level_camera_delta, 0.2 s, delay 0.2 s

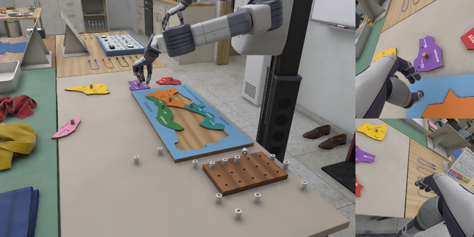R -18 289 1713, 0 100 0, -100 0 -2, 96, tips 15 -12 123, 21 106 124, 4 106 125, -13 107 122, -28 104 102. L -156 478 1341, 0 100 -2, 75 -2 -67, 21, tips 15 -29 125, 24 -65 125, 6 -66 125, -10 -40 66, -21 -39 59. Base. Camera 549, 1 46 89, 100 -1 0

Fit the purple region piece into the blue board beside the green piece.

R500500500500500500500t500500500i500500500r500500500 L460504584502495501499t500500499m501501500r500500500l501500499 B500500500
